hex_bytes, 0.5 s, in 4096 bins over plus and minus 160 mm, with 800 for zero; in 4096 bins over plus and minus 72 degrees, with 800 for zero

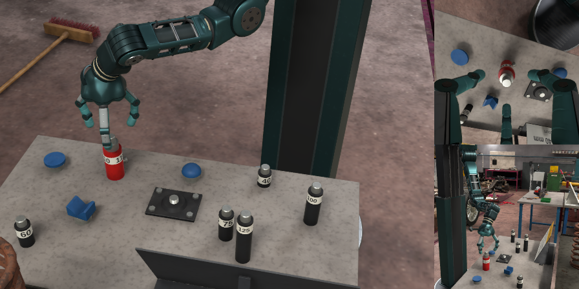R -228 784 988, 0 100 0, 90 0 -43, 87, tips 0 -52 152, 45 26 152, -45 26 152. Base. Camera 924, 1 64 77, 100 -2 0

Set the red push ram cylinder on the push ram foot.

800803B16800800800AE48009028017307838018D0783801800800800
